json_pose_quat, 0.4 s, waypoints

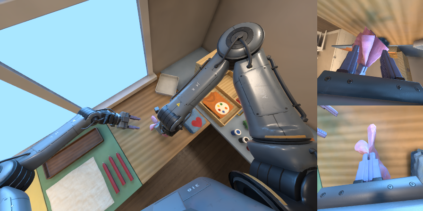R 349 -91 203, 33 11 -94, 31 -95 0, 3. L 421 31 165, -36 -70 -61, 89 -45 0, 49. Base. Head -25 67. Camera 213 -24 845, 36 -17 -92, -42 -91 0
{"right": {"position": [0.349, -0.091, 0.203], "rotation": [0.028, -0.972, -0.156, -0.173], "gripper": 0.003}, "left": {"position": [0.421, 0.031, 0.165], "rotation": [0.230, 0.765, 0.470, -0.375], "gripper": 0.049}, "base": [0.000, 0.000, 0.000], "head": [-0.429, 1.162]}

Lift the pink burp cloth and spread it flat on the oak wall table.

{"right": {"position": [0.348, -0.091, 0.203], "rotation": [0.051, -0.941, -0.289, -0.167], "gripper": 0.000}, "left": {"position": [0.420, 0.029, 0.164]}}
